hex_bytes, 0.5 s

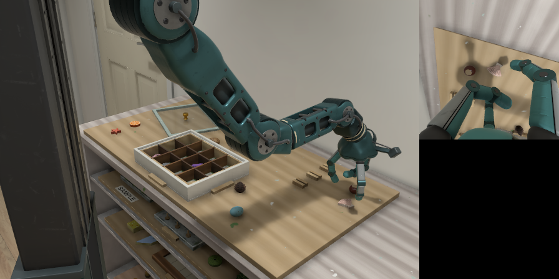R 383 609 951, 10 99 4, -91 11 -40, 73, tips 0 29 106, 45 26 152, -46 26 152. Base. Camera 694, 0 45 90, 100 1 0

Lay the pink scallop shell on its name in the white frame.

7F181C9978037DD8038208008008008008008008047F9807800800800
